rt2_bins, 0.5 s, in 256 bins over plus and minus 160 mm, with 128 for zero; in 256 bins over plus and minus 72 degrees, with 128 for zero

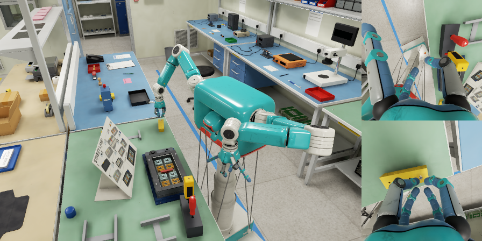R 149 -590 74, -1 -1 -100, -99 -12 1, 17, tips 0 -15 123, 16 0 123, 0 15 123, -15 0 123. L 301 337 311, -1 0 -100, 94 34 -1, 22, tips 0 18 123, 95 0 110, 0 -18 124, -96 0 108. Base. Camera 871 940 1071, -43 -73 -53, -85 52 -3

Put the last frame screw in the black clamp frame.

0 129 129 100 128 128 127 220 128 128 128 128 128 128 128 128 128 128 128 128 128 128 128 128 128 128 210 128 128 128 128 128 128 128 128 128 128 128 128 128 128 128
